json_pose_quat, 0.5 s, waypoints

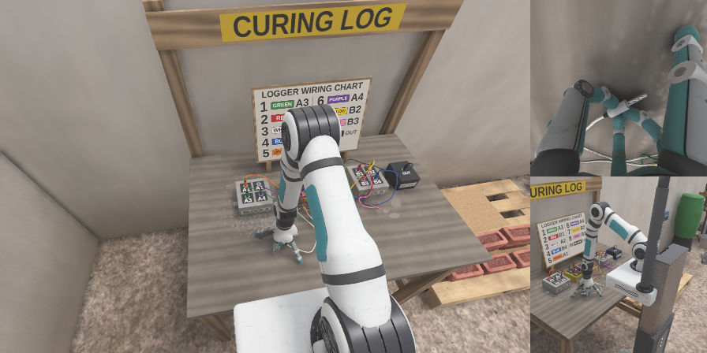R 464 21 3, 0 0 -100, 72 -69 0, 12, tips 0 -14 132, 105 -34 136, 8 12 132, -8 11 132, -105 -34 136. Base. Camera 19 173 976, 63 -12 -76, -18 -98 0
{"arm": {"position": [0.464, 0.021, 0.003], "rotation": [0.001, -0.919, -0.393, 0.002], "gripper": 0.012, "thumb": [0.000, -0.014, 0.132], "index": [0.105, -0.034, 0.136], "middle": [0.008, 0.012, 0.132], "ring": [-0.008, 0.011, 0.132], "little": [-0.105, -0.034, 0.136]}, "base": [0.000, 0.000, 0.000]}

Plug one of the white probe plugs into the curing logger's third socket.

{"arm": {"position": [0.465, 0.027, 0.112], "rotation": [0.001, -0.933, -0.361, 0.003], "gripper": 0.000, "thumb": [0.000, -0.008, 0.128], "index": [0.096, -0.031, 0.142], "middle": [0.006, 0.008, 0.129], "ring": [-0.006, 0.007, 0.129], "little": [-0.099, -0.032, 0.141]}}
